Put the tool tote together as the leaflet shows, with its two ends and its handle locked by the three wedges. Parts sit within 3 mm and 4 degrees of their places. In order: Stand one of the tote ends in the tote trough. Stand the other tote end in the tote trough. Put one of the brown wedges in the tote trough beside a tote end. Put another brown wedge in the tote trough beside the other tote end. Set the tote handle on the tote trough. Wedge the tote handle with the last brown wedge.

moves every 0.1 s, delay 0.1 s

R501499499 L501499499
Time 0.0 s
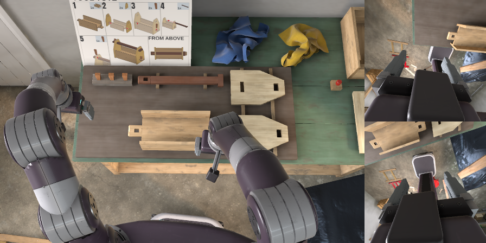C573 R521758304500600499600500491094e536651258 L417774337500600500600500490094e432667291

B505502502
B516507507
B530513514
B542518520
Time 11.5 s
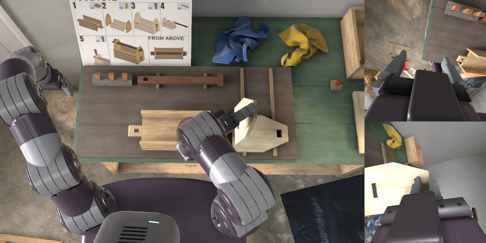C573 R546785344581509557511401500022e501715303 L395789359500600500600500500094e415682315

R477523493499500494500
R486518496500500497500
R494512498
R499506498
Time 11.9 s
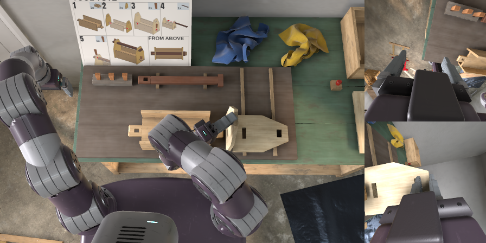C573 R537793341582502557503400500022e490724306 L395789360500600500600500500094e415682314

hold
hold
hold
hold
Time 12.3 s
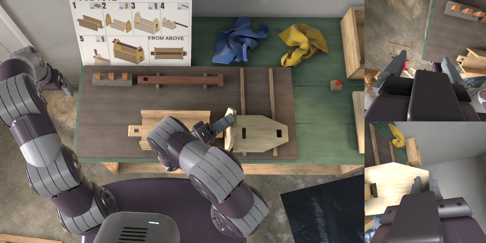C573 R536795341582502557503400500022e490725306 L395789359500600500600500500094e415682314

hold
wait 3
R502499499
hold
R502500499
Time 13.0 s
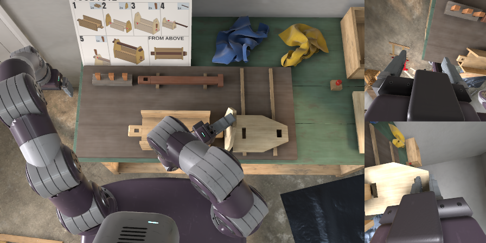C573 R536795341582502557503400500022e490725306 L395789359500600500600500500094e415682314

hold
hold
hold
R499500499
R497502499
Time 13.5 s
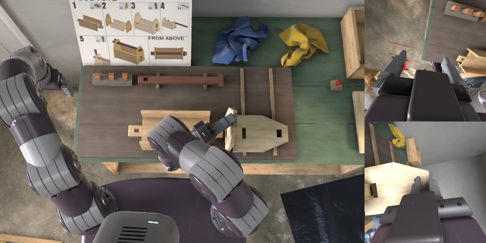C573 R537795341582502557503400500022e490725306 L395789359500600500600500500094e415682314

R495503499
R494502499499500500500
R492502499
R490501499500500501500
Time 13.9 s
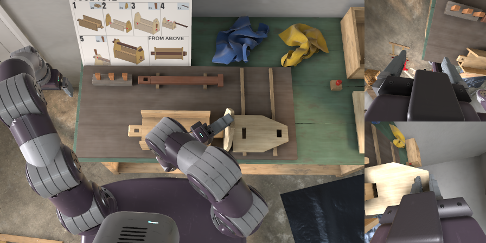C573 R534796341582502557501400501022e488727305 L395789359500600500600500500094e415682314

R487501499
R485500500
R482500500
R482500500
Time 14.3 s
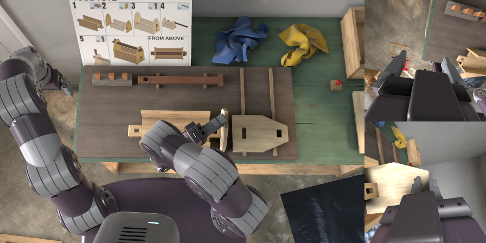C573 R529796341582501557501400501022e485727304 L395789359500600500600500500094e415682314

R484500500
R488500500
R492501499
R495501499
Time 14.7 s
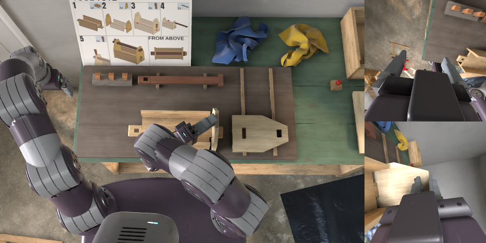C573 R522796341582502557501400501022e482727302 L395789359500600500600500500094e415682314

R497501500
hold
hold
hold
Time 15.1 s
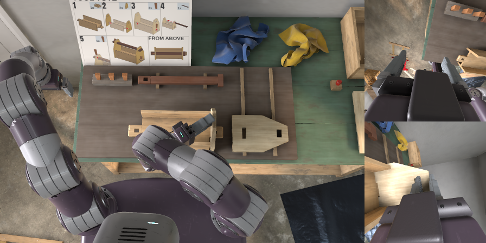C573 R520796341582501557500400501022e481728301 L395789359500600500600500500094e415682315

R500500499501500503500
R500499499501500504500
R500499499501501504500
R500499498501501503500
R500499498
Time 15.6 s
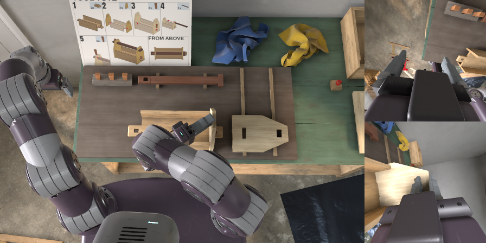C573 R520796341582503557503400501022e481727301 L395789359500600500600500500094e415682314

R500499499501500502500
hold
R501499499
hold
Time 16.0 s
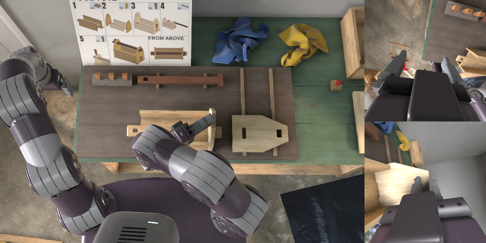C573 R520796341582504556505400500022e482726301 L395789359500600500600500500094e415682314

hold
R500499499500500501510
R500499499500500501508
hold
hold
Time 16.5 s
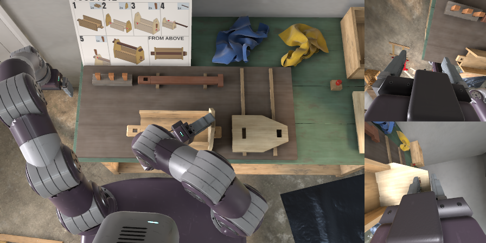C573 R520796341582505556506400500030e482725301 L395789359500600500600500500094e415682314

hold
R497500499
R492499498
R486498498
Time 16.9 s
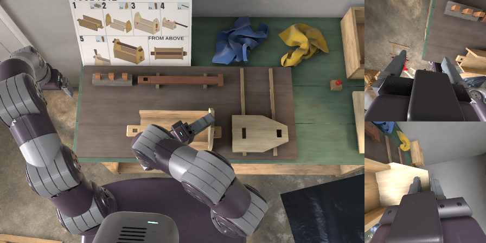C573 R519796341582505557506400500030e481726301 L395789359500600500600500500094e415682314

R484496498
R485495496
R488494496
R494496497
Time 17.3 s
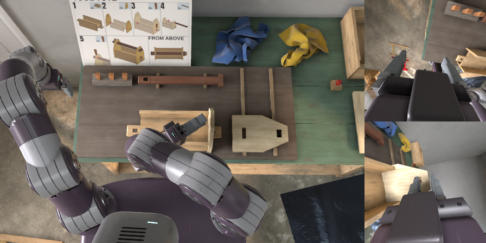C573 R512794340582505557506400500030e478725298 L395789359500600500600500500094e415682314

hold
hold
hold
hold
R505492508502499502500 L506500503503498498497
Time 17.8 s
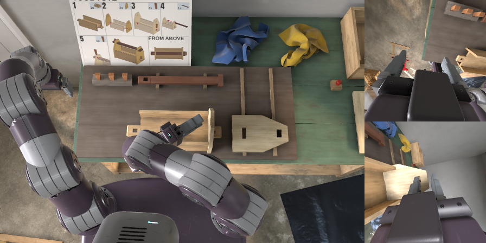C573 R511794339582505556506400500030e478725297 L395789359500600500600500500094e415682314

R510484518505497505500 L511502508506495496491
R516476528507495509500 L516503513509492495500
R521471534508494511500 L518504517511490495494
R525468536509493512500 L516503519513489495500
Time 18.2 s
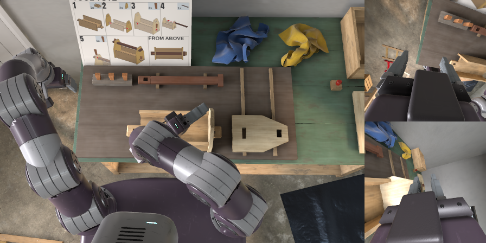C573 R515787349579509561516401494030e483718301 L400790364505599510600494508079e416683315

R528468535509492513500 L513502520513488495493
R532469532509491514500 L508500522513487497500
R535472529509491515500e546468496 L503500522513486499494e501502500
R538476524508491516500 L499499522512485500500e503504502
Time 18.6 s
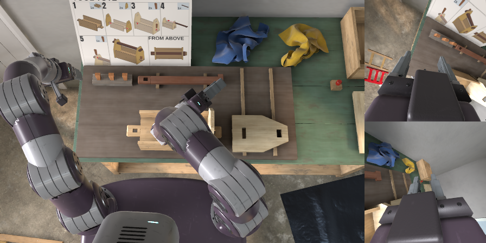C573 R527774364569516571536408486030e499702305 L404792373506596528596486524066e417684315

R540480519507491516500 L495499521511484501494e503506503
R540487514505492516500e526486493 L491499520510484502500e503507502
R539493509503492517500e538478493 L488499518509484503494
R538501503501492519500e537481493 L486499518508484503500
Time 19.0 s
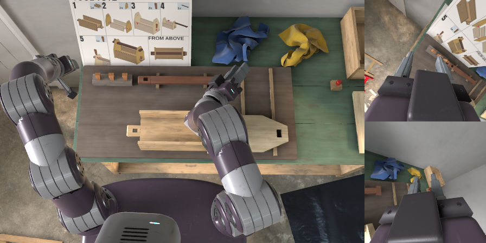C573 R545768373553527581562423485030e522689301 L400792383494590544587483546054e418687317

R537508498499493519500 L484499516507483504493
R535517493496495518500 L483499514506482505500
R533524489494496518500 L483501513505482505494
R531530485493498518500e533498511 L483502511504482505500e501502511
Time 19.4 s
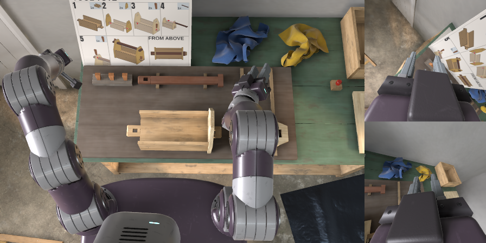C573 R558773373538541583579439493030e532685299 L394792388480586547576484563041e418687321

R530533483492499518500 L483503508503482505494
R530538480491500518500 L485504506501482505500
R529541476490500517500 L487505504500482504500
R527542473490501516500 L490506502500482503500
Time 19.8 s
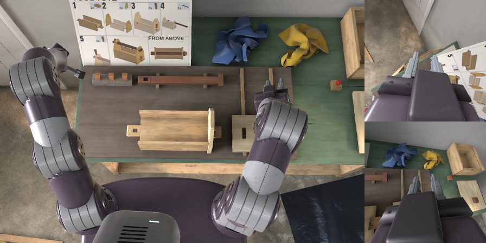C573 R571788366524559577593462500030e547687303 L387795392463583541558486580035e419690328

R525543471490501515500 L493508500499482503500
R522544470490502514500 L497511499497482501500
R519544468491502514500 L502513499496482500500
R517543468491502513500 L508515499496482498500
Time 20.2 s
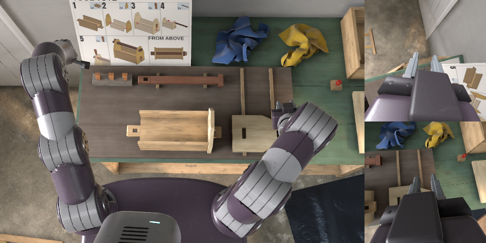C573 R581807354510574567599484503030e564695305 L384799392452583527535490593035e421696333

R515542468492502511500 L514516499495483497500
R511538474494502508500 L520518499495484495500
R507532482496502505500 L524519499495486493500
R502523490 L523517499495489493500
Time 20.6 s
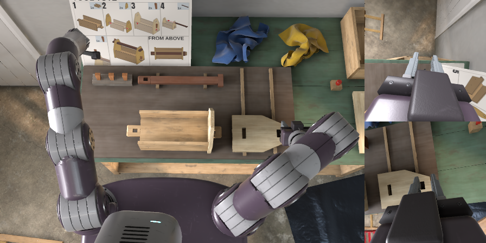C573 R587825343500581559600499501030e579707303 L391807392452587509511496599035e425705339

R500515496 L518513500496492494500
R499507499499500500500 L510507500
L503502499500498498500
hold
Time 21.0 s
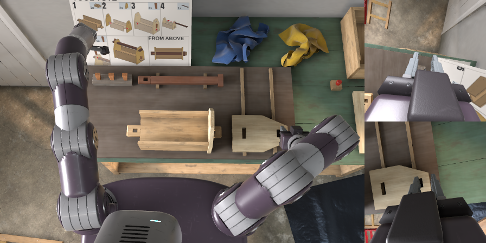C573 R587831342499582557600500501030e582714304 L398811393457590500501501600035e428712342

L499499499500500500500
hold
hold
L499499499
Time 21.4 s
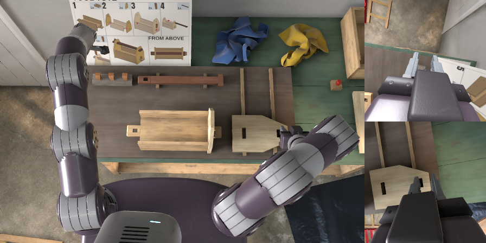C573 R587831342499582557600500501030e582714304 L398811393458591500500501600035e428713342

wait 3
L499499498
R499498499 L498498498
hold
hold
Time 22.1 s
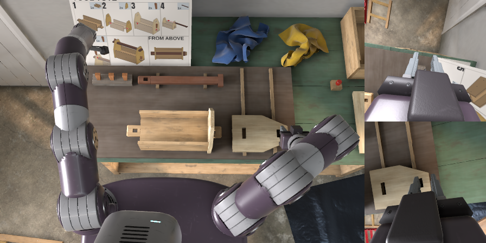C573 R587830342500582557600500501030e582714304 L398811392458591500500501600035e428712342

hold
R499504500
R498509500
R499512499
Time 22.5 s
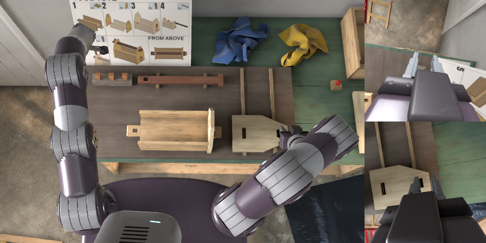C573 R587832342499582557600500501030e582715304 L398811392458591500500501600035e428712342

R499513499
R499512499
R499510499
R500506499
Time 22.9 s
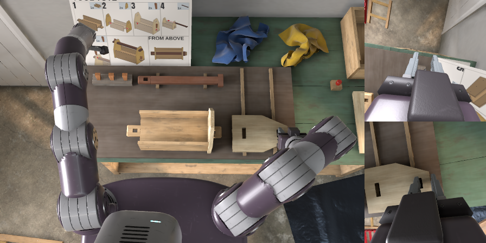C573 R587838342499582557600500501030e583721305 L398811392458591500500501600035e428712342

R500503499
hold
hold
R499499499501501500470
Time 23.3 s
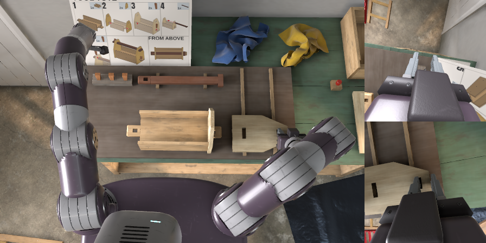C573 R587839342499582557600500501030e584722305 L398811392458591500500501600035e428712342

hold
R499499499500500500500
hold
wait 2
R500493500
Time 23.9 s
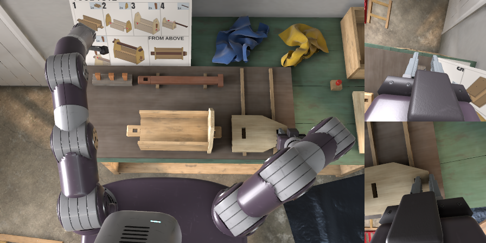C573 R587839342500582557600500500022e583722305 L398811392458591500500501600035e428712342

R500485501501499500500
R499476507502497498500
R497470514504494496500
R496466523507490494500
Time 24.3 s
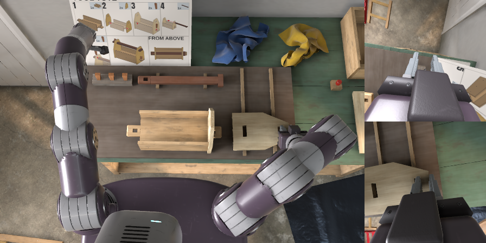C573 R587832344500581559600498503022e582718305 L398811392458591500500501600035e428712342

R496465530509488493500
R494465532510487492500
R492464532510486492500
R489464531510485492500
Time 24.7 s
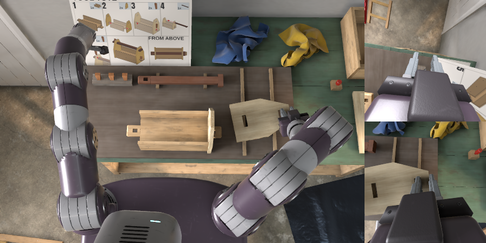C573 R584818357498573568597485519022e577708307 L398811392458591500500501600035e428712342

R487464531510485492500
R484465529510486492500
R482464528511486492500
R480465526511485493500e484489499
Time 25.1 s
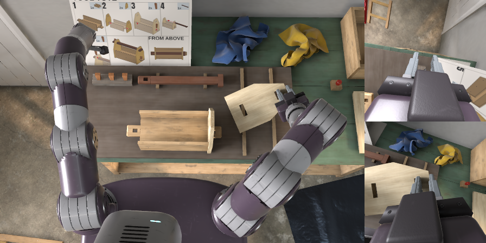C573 R578803370491563577588470536022e571701308 L398811392458591500500501600035e428712342

R478466525510485493500e485490499
R475467523510485493500e486490501
R473466522511485493500e487489503
R471469520510485494500e489492503
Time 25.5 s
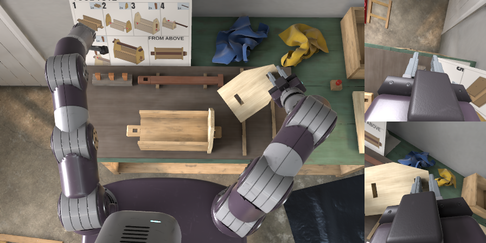C573 R568789380479553582575455548022e564696308 L398811392458591500500501600035e428712341

R470469519510485494500e489493503
R468470517510484494500e489494503
R467472514510485494500e489495503
R465473512510485495500e489496503
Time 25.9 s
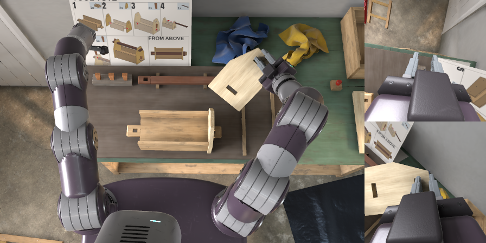C573 R553776389464542583556439556022e557692309 L398811392458591500500501600035e428712342

R464473511510484495500e490496504
R463475509510484495500e490497504
R462477508510484495500e490498505
R461479505510484496500e490499505
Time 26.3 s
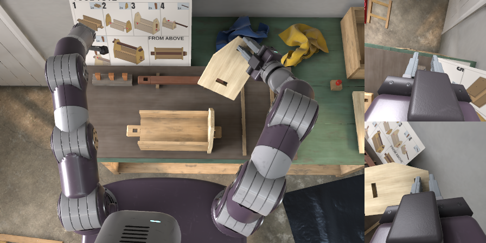C573 R539766392450534579541428557022e553690310 L398811392458591500500501600035e428712342

R461479504510484496500e489499506
R460481502510484496500e490500507
R460483500510484496500
R459485497510483497500
